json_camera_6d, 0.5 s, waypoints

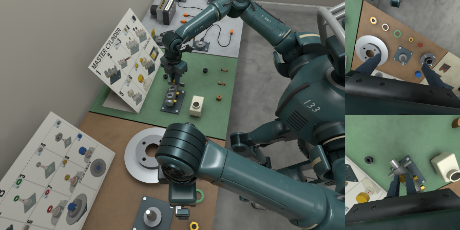R 11 -157 940, 6 55 83, 78 49 -39, 16. L 24 164 470, 6 55 83, -2 83 -55, 110. Base. Camera 1593, -6 -55 -83
{"right": {"position": [0.011, -0.157, 0.940], "rotation": [0.624, -0.670, 0.401, 0.779, 0.494, -0.386], "gripper": 0.016}, "left": {"position": [0.024, 0.164, 0.470], "rotation": [0.998, -0.020, -0.058, -0.016, 0.833, -0.553], "gripper": 0.110}, "base": [0.000, 0.000, 0.000]}

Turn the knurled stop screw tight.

{"right": {"position": [0.010, -0.158, 0.939], "rotation": [0.631, -0.666, 0.399, 0.774, 0.501, -0.389], "gripper": 0.031}, "left": {"position": [0.024, 0.164, 0.470], "rotation": [0.998, -0.020, -0.058, -0.016, 0.834, -0.552], "gripper": 0.110}, "base": [0.000, 0.000, 0.000]}
